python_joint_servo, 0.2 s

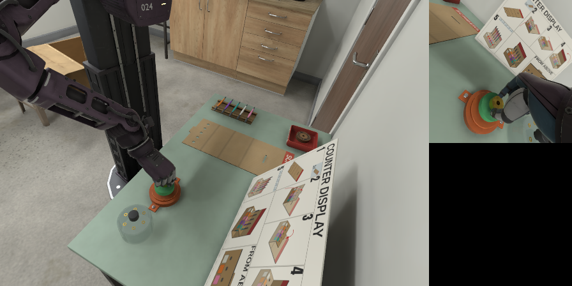R joints 71 62 -127 109 -3 -35 100, 406 -248 64, 0 1 -100, 98 19 0, 12, tips 12 22 104, 13 55 105, 5 38 53, -8 34 48, -18 34 44. Torso joints 758. Base. Camera 709 -489 598, -39 60 -70, 78 62 10
arm.servo_j([1.232, 1.088, -2.216, 1.906, -0.047, -0.617, 1.741])
arm.gripper.move(0.012)
arm.move_thumb(0.012, 0.022, 0.104)
arm.move_index(0.013, 0.055, 0.105)
arm.move_middle(0.005, 0.038, 0.053)
arm.move_ring(-0.008, 0.034, 0.048)
arm.move_little(-0.018, 0.034, 0.044)
torso.move(0.758)
base.move(0.000, 0.000, 0.000)

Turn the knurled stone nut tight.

arm.servo_j([1.100, 1.006, -2.049, 1.976, 0.130, -1.107, 2.020])
arm.gripper.move(0.000)
arm.move_thumb(0.015, 0.038, 0.100)
arm.move_index(0.015, 0.040, 0.101)
arm.move_ring(-0.008, 0.035, 0.048)
arm.move_little(-0.018, 0.034, 0.043)
